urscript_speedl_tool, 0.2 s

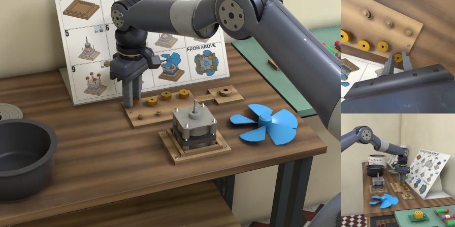R -83 747 1166, 0 100 0, -54 0 -84, 24. Base. Camera 772, 1 56 83, 100 -1 0

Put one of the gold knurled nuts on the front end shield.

speedl(in_tool([0.083, 0.030, -0.119, 0.01, -0.01, -1.45]), a=5)
rq_move(254)
set_base([0.000, 0.000, 0.00])
